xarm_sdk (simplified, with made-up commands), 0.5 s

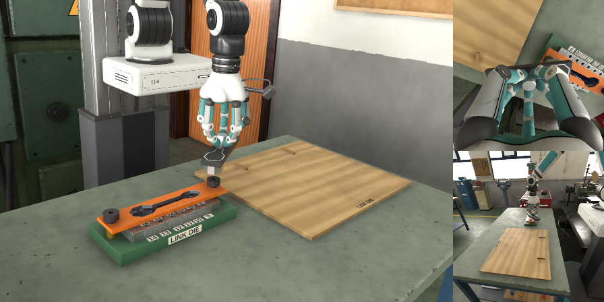R 519 -103 150, 0 1 -100, -46 -89 -1, 19, tips 0 -17 145, 17 -6 146, 11 14 146, -10 14 145, -16 -5 145. Base. Camera 1150 -684 457, -68 64 -36, 67 74 6
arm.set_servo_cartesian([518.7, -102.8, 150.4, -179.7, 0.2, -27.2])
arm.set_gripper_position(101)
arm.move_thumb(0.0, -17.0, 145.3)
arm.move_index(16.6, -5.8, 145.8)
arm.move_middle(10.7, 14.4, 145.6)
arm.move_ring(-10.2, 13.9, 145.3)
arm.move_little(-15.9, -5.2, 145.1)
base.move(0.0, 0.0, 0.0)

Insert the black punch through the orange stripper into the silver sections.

arm.set_servo_cartesian([540.6, -233.3, 145.3, -179.9, 0.2, -55.7])
arm.set_gripper_position(20)
arm.move_thumb(0.0, 0.3, 134.5)
arm.move_index(-8.4, 4.1, 127.8)
arm.move_middle(-3.9, -7.0, 128.2)
arm.move_ring(5.6, -6.6, 127.9)
arm.move_little(7.3, 2.5, 128.8)
base.move(-0.3, 0.1, 0.0)
